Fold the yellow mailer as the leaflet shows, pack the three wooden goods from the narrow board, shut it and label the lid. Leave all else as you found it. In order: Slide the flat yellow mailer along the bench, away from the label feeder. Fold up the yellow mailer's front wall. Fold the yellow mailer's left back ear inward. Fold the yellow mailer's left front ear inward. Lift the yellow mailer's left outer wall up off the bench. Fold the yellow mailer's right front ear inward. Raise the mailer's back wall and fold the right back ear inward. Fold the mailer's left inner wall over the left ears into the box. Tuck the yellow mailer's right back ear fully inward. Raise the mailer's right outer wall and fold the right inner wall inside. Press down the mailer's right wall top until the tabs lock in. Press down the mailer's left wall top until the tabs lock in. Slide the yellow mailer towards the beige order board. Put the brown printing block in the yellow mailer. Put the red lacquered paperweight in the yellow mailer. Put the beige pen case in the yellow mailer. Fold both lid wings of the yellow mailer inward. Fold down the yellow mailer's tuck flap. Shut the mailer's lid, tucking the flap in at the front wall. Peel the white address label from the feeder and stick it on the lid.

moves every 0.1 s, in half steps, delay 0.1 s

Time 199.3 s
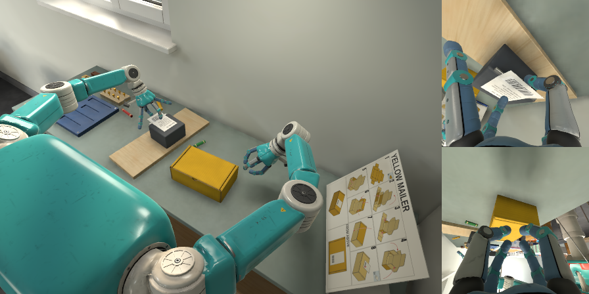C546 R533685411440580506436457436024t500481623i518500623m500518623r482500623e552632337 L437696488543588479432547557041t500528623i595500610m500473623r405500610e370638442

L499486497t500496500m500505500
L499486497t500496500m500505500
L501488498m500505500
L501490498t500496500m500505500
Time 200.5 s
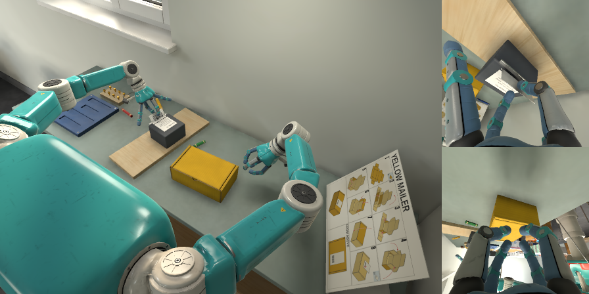C546 R533685411440580506436457436024t500481623i518500623m500518623r482500623e552632337 L437691488543588479432547557009t500513623i595500610m500490624r405500610e369636442

Lt500495500m500506500
L498496499t500494500
L500484496t500494500m500503499
L503470495t500496498i501500499m500507496r499500499
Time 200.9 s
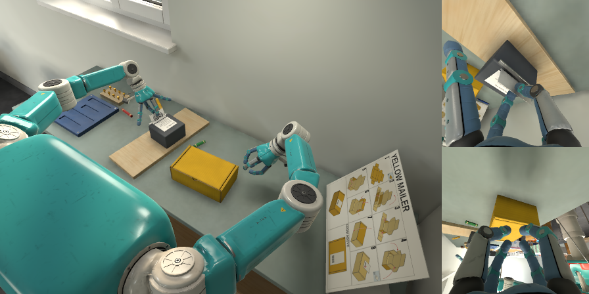C546 R533685411440580506436457436024t500481623i518500623m500518623r482500623e552632337 L437691488543588479432547556000t500507624i595500610m500495624r405500610e369636442

L507458490t500494495i499500501m500512492r501500501
L512450486t500492493i495500504m500517489r505500504e492474502
L516448483i493500505m500515491r507500505e494470503
L521450482t500491495i494500505r506500505
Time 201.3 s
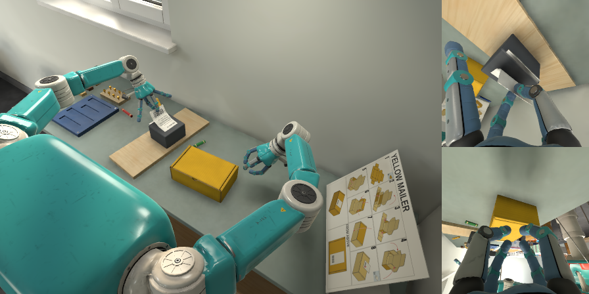C546 R533685411440580506436457436024t500481623i518500623m500518623r482500623e552632337 L438684487543588479432547557000t500506623i594500611m500496623r406500611e368632443

L523452478i495500504r505500504
L526454477i494500504r506500504
L526456477i496500503r504500503
L527456476501500498500m500514492
